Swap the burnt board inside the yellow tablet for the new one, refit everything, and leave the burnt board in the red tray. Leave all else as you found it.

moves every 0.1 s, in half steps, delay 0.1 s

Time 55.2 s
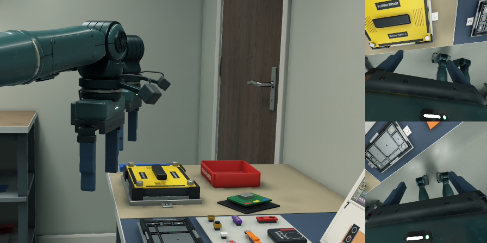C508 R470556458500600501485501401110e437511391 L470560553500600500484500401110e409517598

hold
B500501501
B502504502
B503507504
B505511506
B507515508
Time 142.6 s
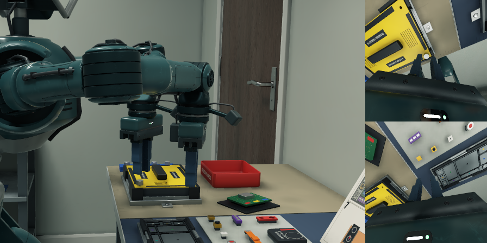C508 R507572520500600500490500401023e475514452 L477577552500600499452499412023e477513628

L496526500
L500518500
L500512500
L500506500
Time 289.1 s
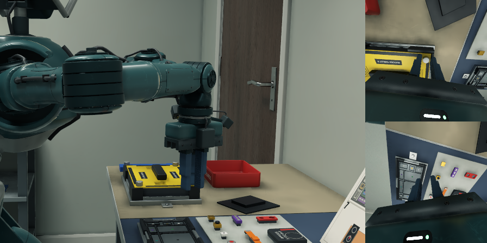C508 R507572510500600500579500561024e469517446 L506583558500600500502500400022e478518628

R500500504500492500500 L496462504500496500500e498474502
R501500518500460500500 L486452523500488500500e492462527
R500500534500424502500 L473454544500480500500e488466551
R499500542500402502500 L461470569500474500500e483476575
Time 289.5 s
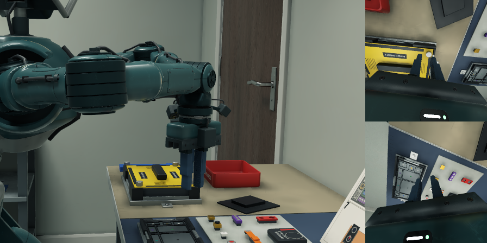C508 R508572513500600500566500575024e470517447 L504575561501600500508500400022e477514630

R501500544502396500500 L450488585500470500500
R501500546502394500500 L445498590500468500500
R501500546500394500500 L443500592500468502500
R499502546500394500500e532494534 L445502592500468502500
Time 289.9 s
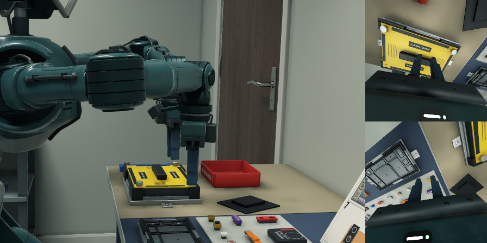C508 R507572522500600500497500600024e476516453 L494572578501600500529499404022e472510648

R499500546502394500500e528492532 L445502592500468500500
R499500544502394502500e528494534 L443502592500470500500
R501500544500394502500 L443500594502470502500
R501500546500394500500 L445500594502468502500e424498581
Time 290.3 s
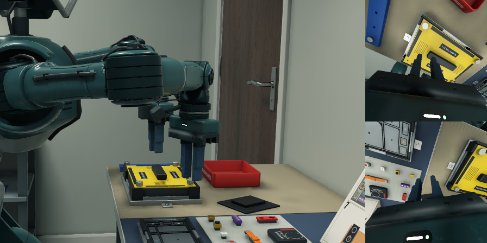C508 R507572532500600500428500570024e482515460 L483572598501600499550499413022e461509668

R499502546502392500500 L445502592500468502500e414500578
R499502544502392500500 L443502592500468500500
R501500544500394500500 L445502592500470500500
R501500546500394500500 L447506590502470500500
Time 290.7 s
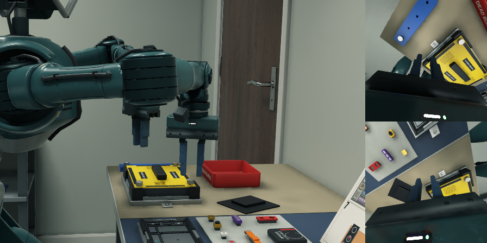C508 R507572541500600500400500500024e488516467 L471572617501600500568499427022e443510685

R499502546500394500500e521500538 L450518583502470502500
R499502544502394500500e519498539 L462536559500474502500
R501500544500394500500 L477550536500478500500
R501502544500394502500 L493550516
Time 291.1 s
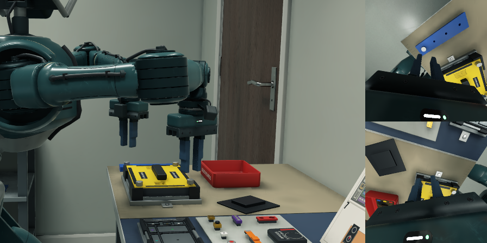C508 R507572551500600500428500431024e493516476 L462578632500600499582499442022e422516695

R501504544500398502500 L498538506502496500500
R499510536502430500500 L500520500
R498514524502464500500
R499510512500488500500
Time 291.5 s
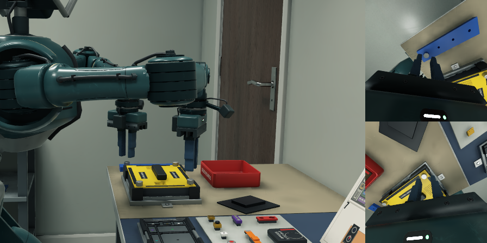C508 R507574559500600500480500402024e496517484 L461584634500600500584500445022e420519696

hold
hold
hold
L502510500
L502522502500498502500
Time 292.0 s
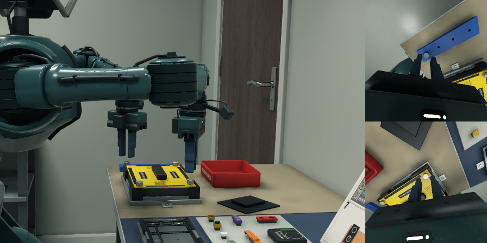C508 R507575560500600500483500402024e497518486 L461584634500600500584500445022e420519696

L500526502
L500520502
L500516500
L502512500
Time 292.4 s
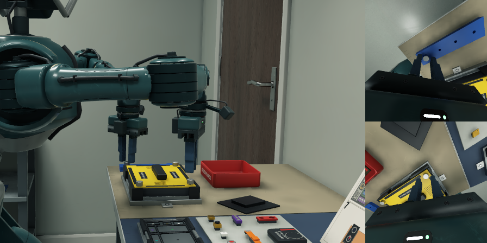C508 R507575560500600500483500402024e497518486 L462589634499600500584501446022e421521696

hold
hold
L500500500498500500486
hold
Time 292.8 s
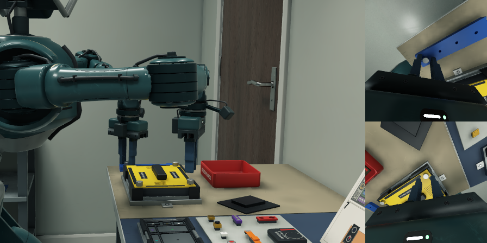C508 R507575560500600500482500402024e497518486 L462590634500600500584501446022e421521696

L500500500500500500500
hold
L500496500
L498480500500502500500
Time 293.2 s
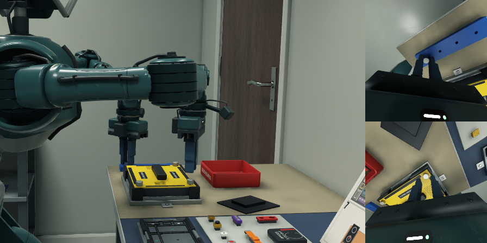C508 R507575560500600500482500402024e497518486 L462590634500600500584500446014e421521696

L498460498500504500500
L501438490500514500500
L506426476500522500500e519466493
L512436449500530500500e556454476
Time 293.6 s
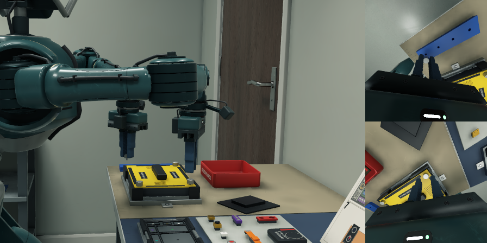C508 R507575560500600500482500402024e497518486 L462583633500600500582500442014e420519696

L516456419500532500500
L519478401500534500500
L520492397500532500500
L517502407500530500500
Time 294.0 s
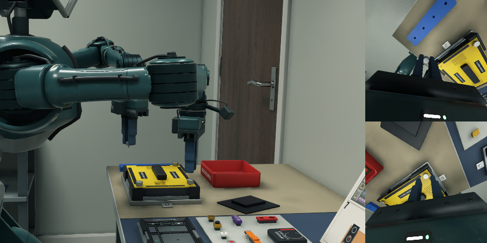C508 R507575560500600500482500402024e497518486 L465573618500600500567500425014e437510688

L514508423498524500500
L509518453498516500500
L505524480
L500520496
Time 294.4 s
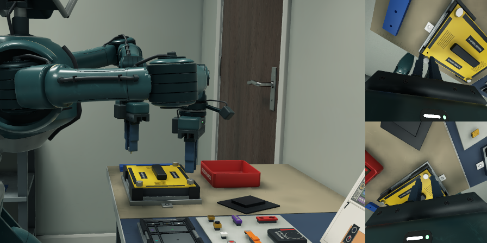C508 R507575560500600500482500402024e497518486 L467574602500600500552500415014e453509676

L500508500
hold
hold
R500512500 L500510502
R502524500 L500518502
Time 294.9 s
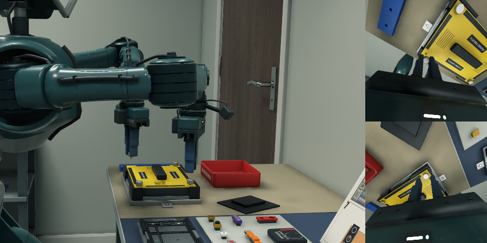C508 R507575560500600500482500402024e497518486 L467577602500600500552500415014e454511676

R502530500 L500520500
R500526500 L500514500
R500520500 L500512500
R500512500 L500510500
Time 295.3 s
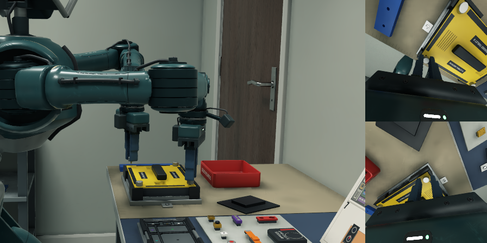C508 R507580560500600500482500402024e497521486 L468580602500600500552500415014e455513676

L500510500
L500510500e502500496
R500500500 Le500496500
hold
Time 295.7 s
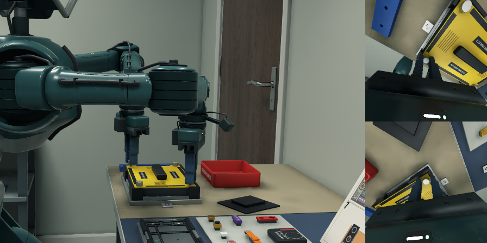C508 R507581560500600500482500402024e497522486 L467582602500600500552500415014e455514675

hold
hold
L500500500500500500510
L500500500500500500508
hold
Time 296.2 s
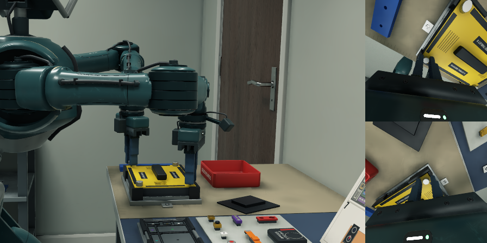C508 R507581560500600500482500402024e497522486 L467583602500600500552500415017e455513675

hold
R500500500500474500500e500496500
R500500500500430500500
R500500500500424500485 L500500500500500500485
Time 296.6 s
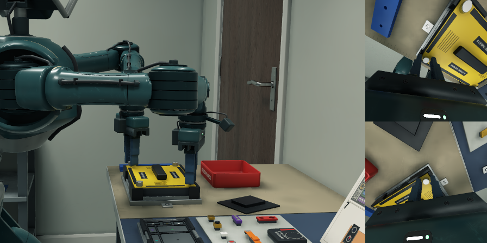C508 R507581560500600500489500401024e497522486 L467582602500600500552500415022e455513675

R500502500500456500500
R500500500
hold
R500500500500526500500 L500500500500526500500
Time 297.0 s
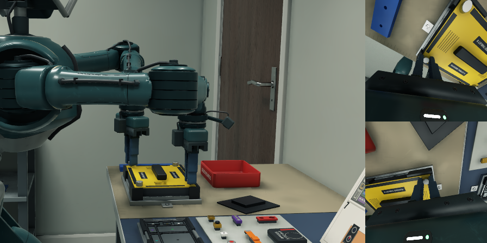C508 R507581560500600500524500403015e497522486 L467583602500600500552500415014e455513675

R500500500500572500500 L500500500500572500500
R500500500500606500500e500492502 L500500500502606500500
R500500500500618500500 L500502500502616500500
R500500500500618500500 L500502500502618502500e502498498
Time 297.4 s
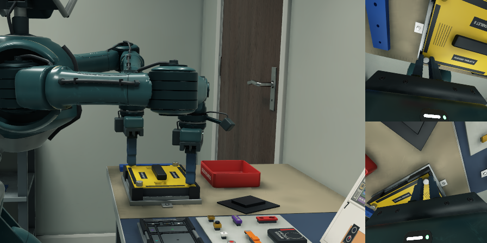C508 R507581560500600500481500402015e497521486 L467583602500600500511500401014e455514675

R500500500500618498500 L500500500502620502500
R500500500500620498500 L500500500502620502500
R500500500500620500500 L500502500502620502500e502500500
R500500500500620500500 L500502502502620500500
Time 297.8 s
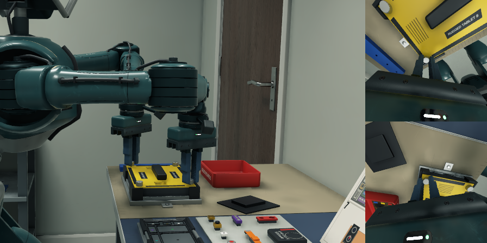C508 R507581560500600500413500450015e497521486 L467583602500600500432500427014e455514675

R500500500500620498500 L500500502502620500500
R500500500500620498500e500494502 L500500502502618502500
R500500500500620500500 L500502502502618502500
R502500500500620500500 L500502500502620502500e502500500
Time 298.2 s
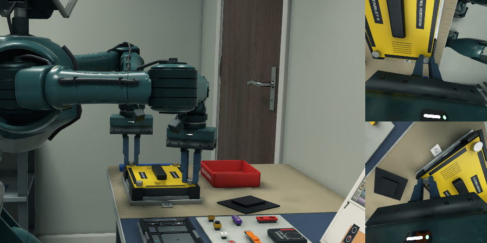C508 R507581560500600500406500534015e497520486 L467583602500600500400500503014e455515675

R502500500498618500500 L500500500502620502500
R502500500498618500500 L500500500502620502500e502496498
R502500500498620498500 L500500500500620502500
R500500500500620498500e500494502 L500500500500620502500
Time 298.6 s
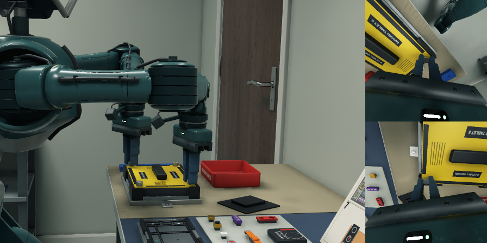C508 R507581560499600500463500593015e497520486 L467583602500600500437500578014e455515675

R500500498500620498500 L500500500502618502500
R500500498500620500500 L502500500502618502500e502500498
R500500498498620500500 L502500500502620502500
R500500498498620500500e500490502 L502500500500620500500e498498502
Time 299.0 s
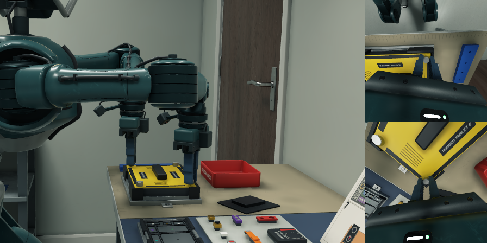C508 R507582560500600501547499588015e497519486 L467583602500600500518500598014e455515676

R500500498500618500500 L500502500500620500500
R500500498500594500510 L500500500500594500510
R500500498498548500508 L500500500500548500509
hold
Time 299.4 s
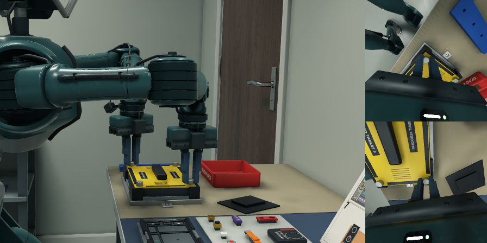C508 R507582560500600501596500528015e497518486 L467583602500600500583500556016e455515676

R500500500500500500500
R500500502502474500500 L500502500500474500500
R500500502500428500500 L500502500500430500500e502496496
R500500500500392500500 L500500500500396500500
